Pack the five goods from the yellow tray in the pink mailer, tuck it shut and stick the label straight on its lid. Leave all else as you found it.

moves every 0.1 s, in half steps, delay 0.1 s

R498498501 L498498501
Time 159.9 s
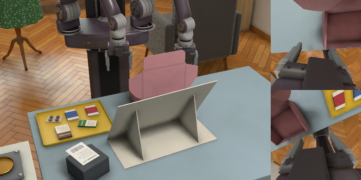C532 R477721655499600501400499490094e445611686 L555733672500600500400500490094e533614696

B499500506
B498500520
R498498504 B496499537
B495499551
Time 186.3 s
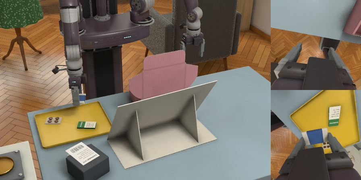C532 R437740622499600499495499400079e431622657 L568733704500600500407500464094e540614722

R600488542501534497500
R602486541501534497500
R601488539501534497500
R603492538501536497500
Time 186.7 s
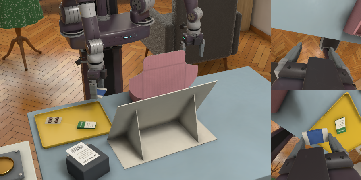C532 R458737630499600499470499405079e443621663 L568733704500600500407500464094e540614722

R604496537502536496500
R603498535502534496500
R604498537501534497500
R604498537501534497500
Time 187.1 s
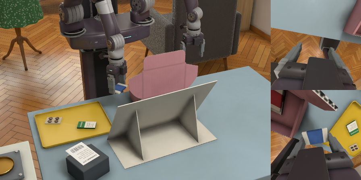C532 R481736637499600500445499416079e456623669 L568733704500600500407500464094e540614722

R602500536501536497500
R601500534501536497500
R601502534501534497500
R598506534501534497500
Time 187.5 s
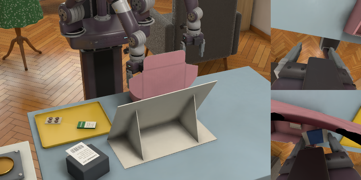C532 R503736645499600500425499434079e468629674 L569733704500600500407500464094e540614722

R588516528501536497500
R566542518501536497500
R542566506501534497500
R520570495498522497500
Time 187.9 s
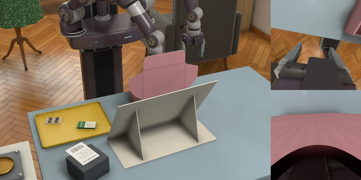C532 R520743649498600501410499457079e477641675 L569733704500600500407500464094e540614722

R508562493499512498500
R501548497
R498534501
R498518501
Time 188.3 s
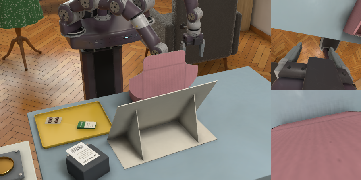C532 R523755648499600501407499464079e480650673 L568733704500600500407500464094e540614722

hold
R498498501499500498500
hold
hold
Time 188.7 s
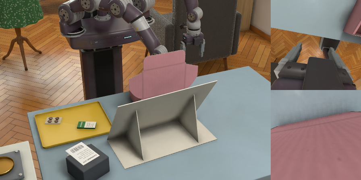C532 R523757648500600500407500464079e480651673 L568733704500600500407500464094e540614722

R497498502500500500512
hold
hold
hold
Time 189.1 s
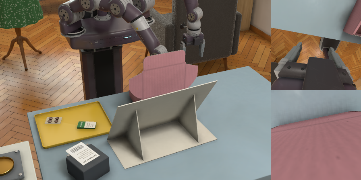C532 R523757648500600500407500464091e480651673 L569733704500600500407500464094e540614722

R498496501
R497478502500494500500
R496456505500488500500
R494430506500480500500
R485414506500474500500
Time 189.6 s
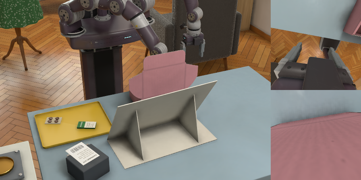C532 R522750649500600500409500458091e478643675 L569733704500600500407500464094e540614722

R461422497500470500500
R435442487501468502500
R414468478501468502500
R401490472501470502500
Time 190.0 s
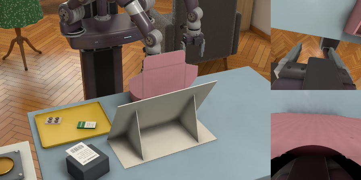C532 R513736647500600500421500438091e469630674 L569733704500600500407500464094e540614722

R397500469499472503500
R400502470499472503500
R401502472499472503500
R398500471499474503500
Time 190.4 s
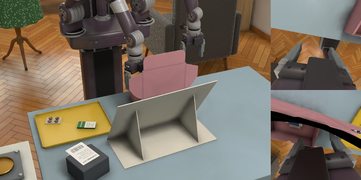C532 R491736640500600500437500423091e458624670 L568733704500600500407500464094e540614722

R397500469499474503500
R397504465501472502470
R402508455500470500500
R410514444498470501500
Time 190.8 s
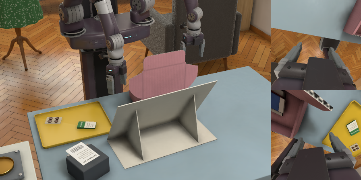C532 R470737633500600501454501411063e446622664 L568733704500600500407500464094e540614722

R423518434498472504500
R428522424499472503500
R433522421499472503500
R434524422498472501500
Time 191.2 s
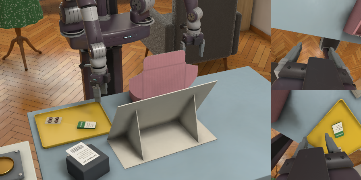C532 R454741618500600501475501403061e438628654 L568733704500600500407500464094e540614722

R439522427497474502500
R446518434497478502500
R459512452498484501500
R473510469498490501500
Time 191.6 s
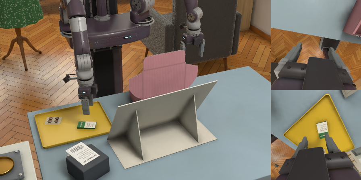C532 R442745602500600501493501400061e431636646 L568733704500600500407500464094e540614722

R487504485498494501500
hold
hold
hold
